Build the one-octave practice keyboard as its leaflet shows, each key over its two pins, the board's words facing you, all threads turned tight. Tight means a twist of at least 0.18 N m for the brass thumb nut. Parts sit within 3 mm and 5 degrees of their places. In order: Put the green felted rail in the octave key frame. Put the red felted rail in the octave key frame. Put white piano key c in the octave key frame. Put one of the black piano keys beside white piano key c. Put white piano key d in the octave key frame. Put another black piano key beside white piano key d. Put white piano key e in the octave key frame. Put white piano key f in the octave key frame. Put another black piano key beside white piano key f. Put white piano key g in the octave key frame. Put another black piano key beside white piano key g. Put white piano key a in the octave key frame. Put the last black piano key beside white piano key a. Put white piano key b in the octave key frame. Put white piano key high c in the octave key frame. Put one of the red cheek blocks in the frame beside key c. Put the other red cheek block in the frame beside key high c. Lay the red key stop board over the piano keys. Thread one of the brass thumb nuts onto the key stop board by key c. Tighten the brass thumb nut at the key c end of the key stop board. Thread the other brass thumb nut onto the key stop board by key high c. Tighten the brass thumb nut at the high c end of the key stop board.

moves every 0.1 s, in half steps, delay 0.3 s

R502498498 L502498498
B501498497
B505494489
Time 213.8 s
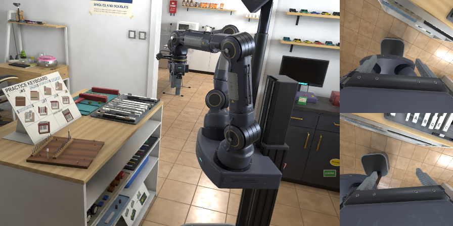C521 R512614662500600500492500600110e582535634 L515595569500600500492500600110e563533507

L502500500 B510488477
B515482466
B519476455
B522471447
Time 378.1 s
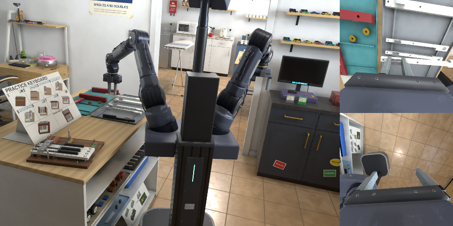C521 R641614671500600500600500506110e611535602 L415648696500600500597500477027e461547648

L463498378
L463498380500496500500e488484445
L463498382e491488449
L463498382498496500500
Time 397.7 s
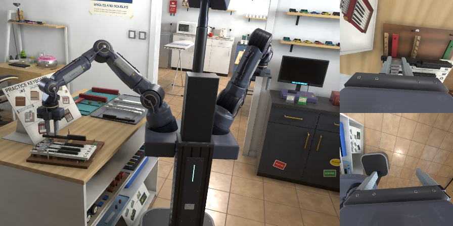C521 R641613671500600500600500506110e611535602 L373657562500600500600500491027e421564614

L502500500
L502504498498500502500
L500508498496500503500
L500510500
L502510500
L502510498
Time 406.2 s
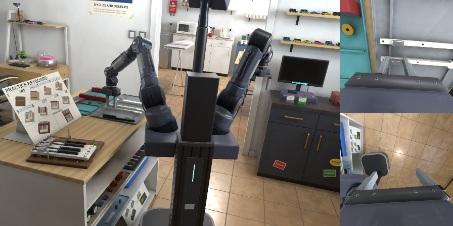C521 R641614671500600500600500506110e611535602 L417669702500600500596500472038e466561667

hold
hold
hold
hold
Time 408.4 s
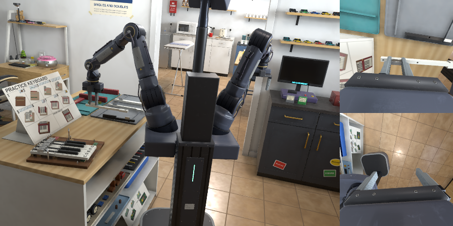C521 R641614671500600500600500506110e611535602 L399648644500600500598500479027e458540629

L462498386
L461498382498496500500
L463498382500494500500
L463500380500494500500
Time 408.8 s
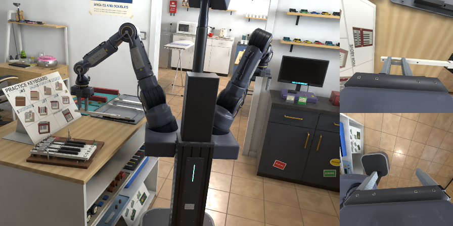C521 R641614671500600500600500506110e611535602 L391648619500600500599500483027e452541624

L464500384498496500500
L461498382498496500500e437544495
L464500386500494500500e434550487
L467502394
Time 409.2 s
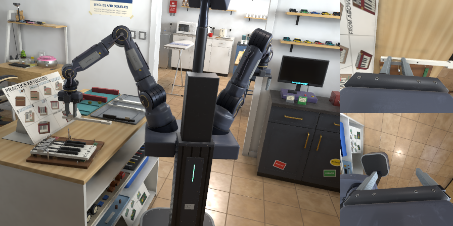C521 R641613671500600500600500506110e611535602 L382648590501600500599499487027e441547623

L472508411500496500500
L481518434
L488528459498498502500
L496526482
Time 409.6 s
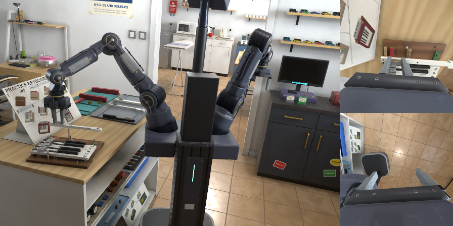C521 R641613671500600500600500506110e611535602 L375650569501600500600499490027e428558618

L501524494
L502518502
L502512502
L500506500
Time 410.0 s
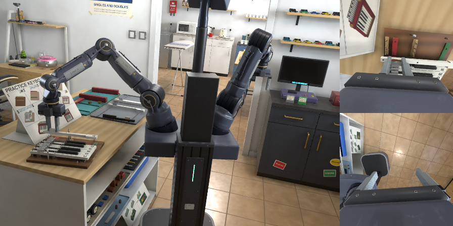C521 R641613671500600500600500506110e611535602 L374655565500600500600500491027e423562616

hold
hold
hold
hold
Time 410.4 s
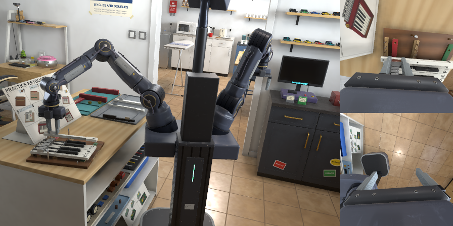C521 R641613671500600500600500506110e611535602 L374657566500600500600500491027e423563616

hold
L504498499
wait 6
L502500502
L500504502
L500508502
L502510500
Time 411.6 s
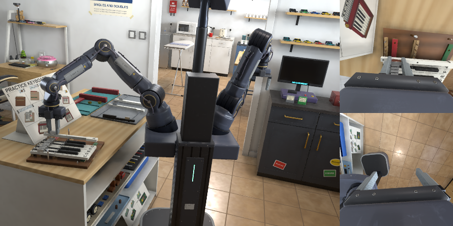C521 R641613671500600500600500506110e611535602 L374657566500600500600500491027e423563616

L502510500
L502510500
L502510500
L502510500
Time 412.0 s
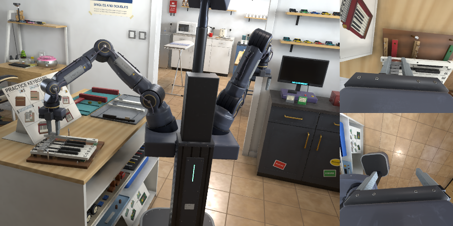C521 R641613671500600500600500506110e611535602 L374660566500600500600500491027e422564616

L502510500
L502510500
L502510500
L500510500500502500500
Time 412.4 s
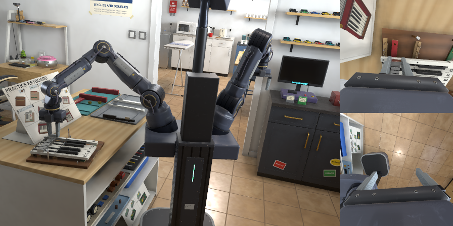C521 R641613671500600500600500506110e611535602 L374662566500600500600500491027e421565616

L500508500e493512505
L502508500e493510505
hold
L502498500
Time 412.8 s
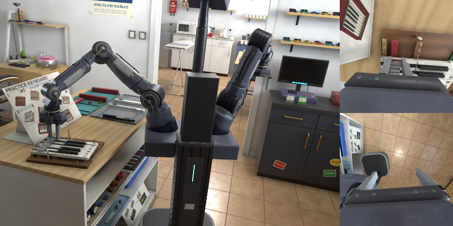C521 R641613671500600500600500506110e611535602 L374665566500600500599500490027e420567616

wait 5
L502498500500500500510
L502498500500500500508
hold
hold
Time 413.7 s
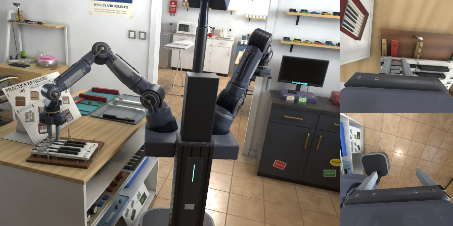C521 R641613671500600500600500506110e611535602 L374665566500600500600500490027e420567616

hold
hold
hold
hold
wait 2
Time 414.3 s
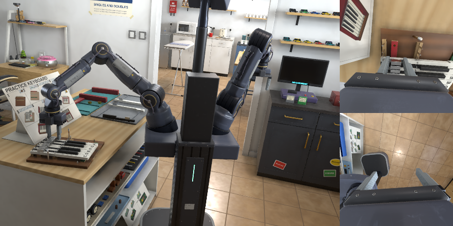C521 R641613671500600500600500506110e611535602 L374665566500600500599500490037e420567616

hold
L500482500
L505464503
L517448518
L533442536500502500500
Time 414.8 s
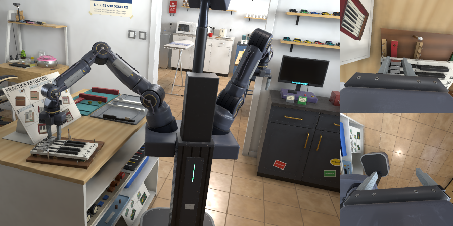C521 R641613671500600500600500506110e611535602 L374663566500600500599500490035e420566616

L553454561500504498500
L570476581500504498500
L579490592500506498500
L581498592e588440494
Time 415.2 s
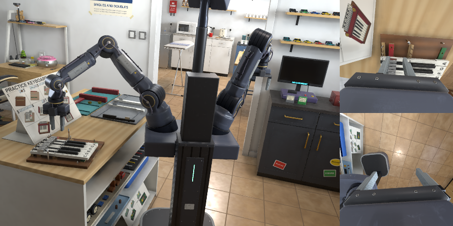C521 R641613671500600500600500506110e611535602 L380653574500600499599499489035e431555619

L579500590502504498500
L577500588502506498503e581452430
L579500592500506498500
L580498594500506498500
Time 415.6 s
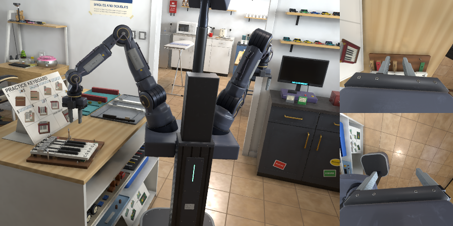C521 R641614671500600500600500506110e611535602 L399652596501600500599499485035e450541618

L580498594500506498500
L579498592500504498500
L579498592500504498500
L579498592502504498500
